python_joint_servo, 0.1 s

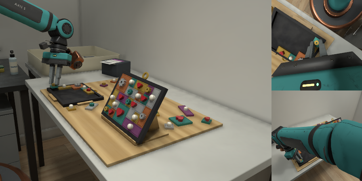R joints -2 -11 126 -11 84 -28, 438 -31 50, -31 -20 -93, -55 84 0, 16. Camera -31 -959 354, 68 66 -32, 70 -71 3
arm.servo_j([-0.031, -0.194, 2.206, -0.193, 1.460, -0.493])
arm.gripper.move(0.016)

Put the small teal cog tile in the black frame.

arm.servo_j([-0.029, -0.192, 2.210, -0.194, 1.453, -0.494])
arm.gripper.move(0.000)
